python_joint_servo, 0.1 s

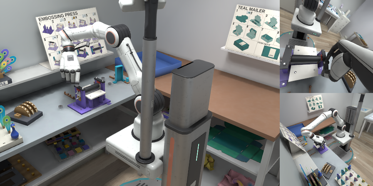R joints -2 29 78 -27 130 166, 550 76 134, 0 0 -100, -85 53 0, 6, tips 24 47 154, 26 86 156, 9 64 89, -14 60 79, -31 60 72. Torso joints 401. Base. Camera -752 971 889, 60 -66 -46, -73 -68 2
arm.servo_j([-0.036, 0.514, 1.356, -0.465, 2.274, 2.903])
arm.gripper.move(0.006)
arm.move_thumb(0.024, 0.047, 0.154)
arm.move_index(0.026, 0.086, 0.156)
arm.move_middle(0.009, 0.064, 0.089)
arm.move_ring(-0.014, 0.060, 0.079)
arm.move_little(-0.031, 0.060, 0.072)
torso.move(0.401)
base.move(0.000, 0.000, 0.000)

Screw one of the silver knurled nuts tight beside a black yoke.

arm.servo_j([-0.021, 0.501, 1.374, -0.401, 2.231, 2.972])
arm.gripper.move(0.000)
arm.move_thumb(0.028, 0.064, 0.146)
arm.move_index(0.028, 0.071, 0.149)
arm.move_ring(-0.015, 0.060, 0.080)
base.move(0.000, 0.000, 0.001)
